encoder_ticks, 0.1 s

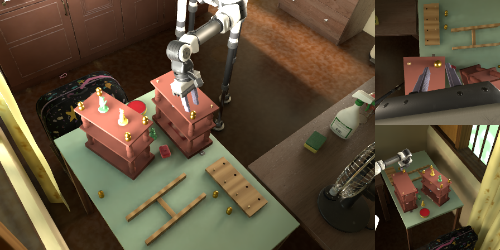R joints -35 111 100 63 -94 -91 89, 907 102 319, 15 30 -94, 91 -42 1, 39. Torso joints 665. Base. Camera 1736 261 1276, -60 -12 -79, -26 96 5
1651,3311,3188,2761,980,1015,3061,39,665,0,0,2048

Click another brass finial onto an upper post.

1658,3330,3191,2745,963,1004,3074,39,666,0,0,2048
